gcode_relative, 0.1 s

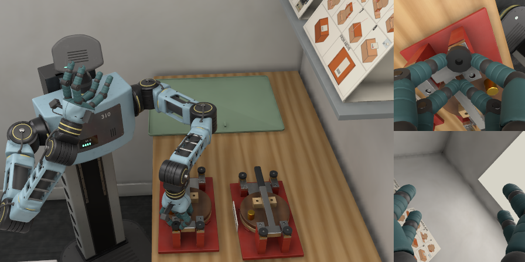R 349 -68 627, -25 60 75, 29 -70 66, 99, tips 19 -58 131, 19 58 131, -19 58 131, -19 -58 131. L 524 76 125, -4 7 -100, -84 -54 0, 21, tips 19 18 131, 19 -19 130, -19 -5 131, -19 5 131. Base. Camera 1388 -420 1282, -65 43 -63, 55 83 0

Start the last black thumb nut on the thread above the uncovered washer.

T2 G91 G1 X3.9 Y-0.4 Z0.2 A-0.1 B-0.1 C-13.0 S6.6
